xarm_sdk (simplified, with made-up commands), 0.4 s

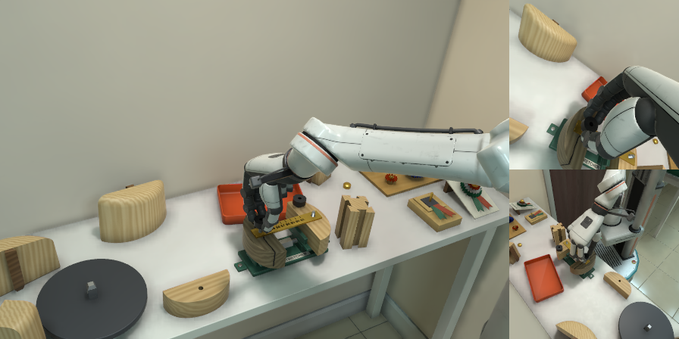R 418 396 930, 0 0 -100, 94 35 0, 21, tips 21 43 176, 34 86 179, 8 86 178, -14 58 82, -30 58 74. Base. Camera -463 561 1681, 81 -13 -57, -11 -99 6
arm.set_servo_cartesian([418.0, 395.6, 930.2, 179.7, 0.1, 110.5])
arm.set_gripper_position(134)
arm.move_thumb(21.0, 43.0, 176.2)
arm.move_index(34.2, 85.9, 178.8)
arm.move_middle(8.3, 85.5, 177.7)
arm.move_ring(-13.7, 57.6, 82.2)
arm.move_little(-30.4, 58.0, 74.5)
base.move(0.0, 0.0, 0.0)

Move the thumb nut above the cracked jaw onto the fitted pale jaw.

arm.set_servo_cartesian([418.0, 395.6, 934.2, 179.8, 0.1, 110.6])
arm.set_gripper_position(41)
arm.move_thumb(23.1, 64.4, 170.2)
arm.move_index(32.2, 73.4, 174.7)
arm.move_middle(8.6, 75.4, 173.6)
arm.move_ring(-14.8, 60.1, 79.7)
arm.move_little(-30.3, 58.9, 72.5)
base.move(-0.2, 0.0, 0.0)
